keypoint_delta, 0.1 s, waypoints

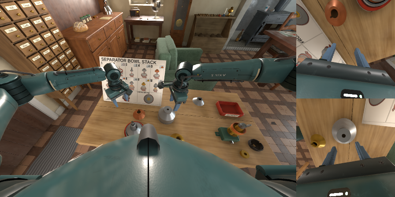R 141 438 326, 0 100 0, -14 0 99, 59. L -158 463 362, -1 100 0, -73 0 -68, 59. Base. Head 0 50. Camera 571, 0 77 64, 100 0 0

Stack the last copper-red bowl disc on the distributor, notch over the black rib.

R534507519505501500495501498 L536511493501500499501500499 B500500500 E503499
